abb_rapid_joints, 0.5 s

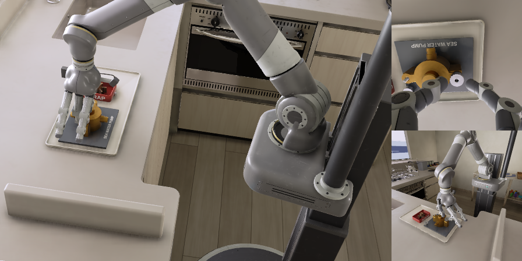R joints 13 42 25 87 -38 64 -95, 676 39 101, 0 0 -100, -9 100 0, 30, tips 0 -27 176, 30 124 158, 0 26 178, -30 124 158. Torso joints 845. Camera 110 1155 1150, 15 -74 -66, -95 -29 11
MoveAbsJ [13.4,42.3,24.8,87.1,-37.7,64.3,-95.2], vmax, fine, tool0;
g_MoveTo 30.0;
Set_thumb [0.0,-27.5,175.7];
Set_index [30.3,123.5,157.8];
Set_middle [0.0,25.8,177.7];
Set_ring [-30.3,123.5,157.6];
Set_torso [845.3];

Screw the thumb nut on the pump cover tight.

MoveAbsJ [20.1,45.8,35.2,87.3,-47.7,66.1,-149.9], vmax, fine, tool0;
g_MoveTo 28.2;
Set_thumb [0.0,-25.5,175.7];
Set_index [30.3,124.0,157.4];
Set_middle [0.0,23.8,177.7];
Set_ring [-30.3,123.8,157.3];
